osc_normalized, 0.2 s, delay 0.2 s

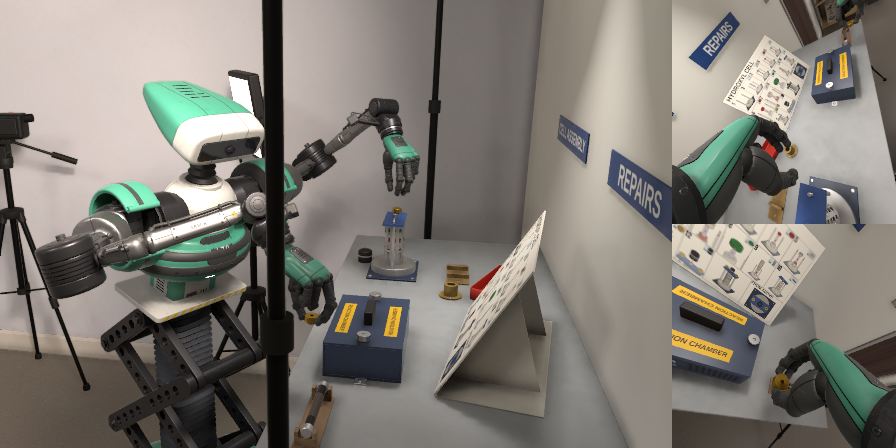R 550 -130 141, 0 0 -100, 96 27 0, 20, tips 16 29 124, 24 64 125, 6 64 125, -10 40 58, -21 40 53. L 361 401 262, -1 0 -100, -91 41 1, 34, tips 15 -23 124, 24 -71 125, 6 -71 125, -10 -40 66, -22 -39 60. Base. Camera 1279 -938 629, -62 74 -28, 77 64 1

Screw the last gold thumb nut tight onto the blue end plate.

[0.001, -0.001, 0.012, 0.000, 0.000, 0.000, 0.89, 0.000, 0.000, 0.000, 0.000, 0.000, 0.000, 0.000, 0.000, 0.000, -0.006, 0.007, -0.007, 0.000, 0.000, 0.000, 0.000, 0.000, 0.000, 0.000, 0.000, 0.000, 0.31, 0.000, 0.000, 0.000, 0.000, 0.000, 0.000, 0.000, 0.000, 0.000, 0.000, 0.000, 0.000, 0.000, 0.000, 0.000, 0.000, 0.000, 0.000]
